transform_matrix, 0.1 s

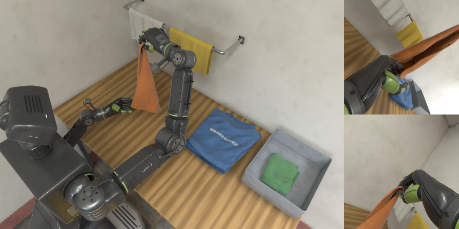R 538 40 1394, 11 76 -64, 8 63 77, 0, tips 18 44 122, 21 60 126, 4 56 124, -12 53 121, -27 55 109. L 450 67 1080, 42 -90 6, -91 -42 1, 35, tips 15 -22 124, 21 -72 125, 4 -72 126, -12 -72 122, -28 -75 109. Base. Camera 4 -577 1924, 48 43 -76, 66 -75 0
right matrix: -0.990 0.082 0.114 0.538 0.141 0.632 0.762 0.040 -0.009 0.771 -0.637 1.394; gripper: 0.000; thumb: 0.018 0.044 0.122; index: 0.021 0.060 0.126; middle: 0.004 0.056 0.124; ring: -0.012 0.053 0.121; little: -0.027 0.055 0.109
left matrix: -0.016 -0.906 0.423 0.450 0.059 -0.423 -0.904 0.067 0.998 0.010 0.060 1.080; gripper: 0.035; thumb: 0.015 -0.022 0.124; index: 0.021 -0.072 0.125; middle: 0.004 -0.072 0.126; ring: -0.012 -0.072 0.122; little: -0.028 -0.075 0.109
base: 0.000 0.000 0.000

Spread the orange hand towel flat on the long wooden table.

right matrix: -0.990 0.082 0.115 0.538 0.141 0.632 0.762 0.040 -0.010 0.771 -0.637 1.394; thumb: 0.018 0.056 0.117; index: 0.021 0.048 0.121; middle: 0.004 0.054 0.123
left matrix: -0.016 -0.906 0.423 0.452 0.059 -0.423 -0.904 0.065 0.998 0.011 0.060 1.080
